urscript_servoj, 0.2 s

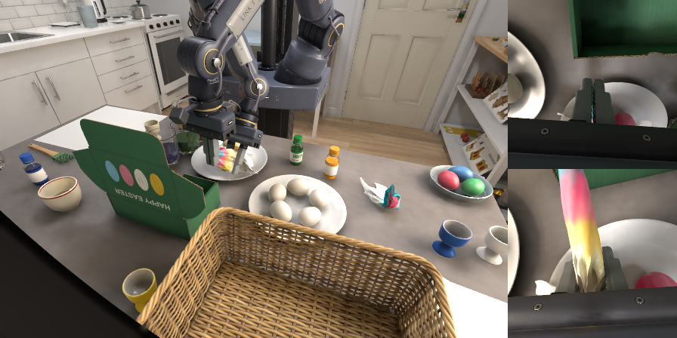R joints -35 73 5 98 -101 44 135, 479 74 35, 57 -8 -82, -15 -99 0, 22. L joints -21 59 -11 77 -13 50 15, 558 71 114, 1 0 -100, -14 -99 0, 2. Torso joints 545. Base. Camera 988 353 454, -75 -31 -59, -38 93 -1
servoj([-0.6156, 1.2794, 0.0801, 1.7022, -1.7588, 0.7671, 2.3588]) # right
rq_move(204) # right
servoj([-0.3606, 1.0227, -0.1920, 1.3413, -0.2342, 0.8725, 0.2697]) # left
rq_move(251) # left
set_torso([0.545])
set_base([0.000, 0.000, 0.0000])

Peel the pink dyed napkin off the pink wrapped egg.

servoj([-0.6159, 1.2795, 0.0800, 1.7026, -1.7594, 0.7674, 2.3596]) # right
servoj([-0.3507, 0.9415, -0.1987, 1.3855, -0.2458, 0.8585, 0.2453]) # left
rq_move(248) # left
set_base([0.000, 0.000, -0.0001])
